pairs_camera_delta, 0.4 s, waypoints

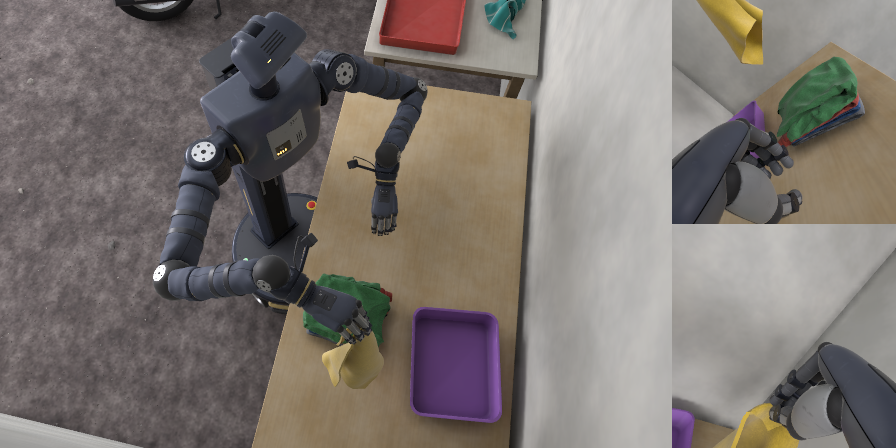R 58 208 1099, 53 60 60, 71 6 -70, 0, tips 14 37 125, 21 49 125, 4 52 126, -13 47 122, -27 49 110. L 125 5 1623, 0 65 76, 10 -75 65, 24, tips 15 -27 124, 21 -67 126, 4 -66 125, -13 -67 122, -27 -69 109. Base. Camera 2382, -2 -45 -89

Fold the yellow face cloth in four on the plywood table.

R: position x=+1 y=-1 z=-1 rotation rx=+0.0 ry=+0.1 rz=+0.0 thumb thumb_x=+5 thumb_y=+38 thumb_z=-20 index index_x=-2 index_y=-20 index_z=-10 middle middle_x=+1 middle_y=-11 middle_z=-6 ring ring_x=+0 ring_y=+1 ring_z=+0 little little_x=+0 little_y=+1 little_z=+0 | L: position x=+0 y=-1 z=+1 thumb thumb_x=+0 thumb_y=+1 thumb_z=+0 index index_x=-1 index_y=+0 index_z=+0 middle middle_x=+0 middle_y=+0 middle_z=+0 ring ring_x=+0 ring_y=+0 ring_z=+0 little little_x=+0 little_y=+0 little_z=+0 | base forward=+0 left=+0 turn_left=+12.9
